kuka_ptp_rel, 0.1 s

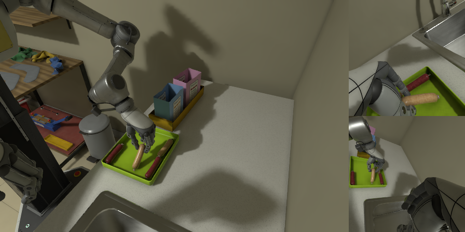R joints 35 61 -27 127 69 -73 14, 580 -240 271, 0 0 -100, 70 71 0, 31, tips 15 27 134, 25 74 136, 6 74 135, -11 75 132. L joints 45 40 -75 108 16 -69 88, 615 90 58, 1 -10 -100, -100 1 -1, 9, tips 16 -33 134, 17 -68 136, 7 -48 77, -11 -44 68. Torso joints 916. Base. Camera 929 -298 607, -33 69 -64, 91 42 -1

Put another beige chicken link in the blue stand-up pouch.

L: PTP_REL {A1 0.98, A2 2.18, A3 0.73, A4 2.55, A5 1.96, A6 -0.87, A7 -0.60}
L: GRIP(5.5)
